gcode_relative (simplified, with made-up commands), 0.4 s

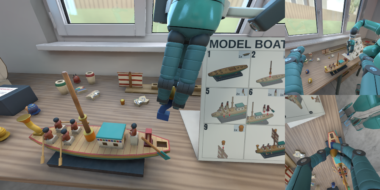R 320 -129 189, -1 10 -99, -78 62 7, 3, tips 0 -12 145, 12 9 147, -12 7 146. L 278 354 433, 51 -86 -11, -86 -51 -1, 126, tips 0 75 145, 12 -74 147, -12 -74 147. Base. Head -20 33. Camera 192 -30 291, 79 -29 -55, -34 -94 0

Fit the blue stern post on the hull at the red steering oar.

T1 G91 G1 X0.1 Y1.2 Z-59.9 A-4.6 B3.4 C13.4 S0.0
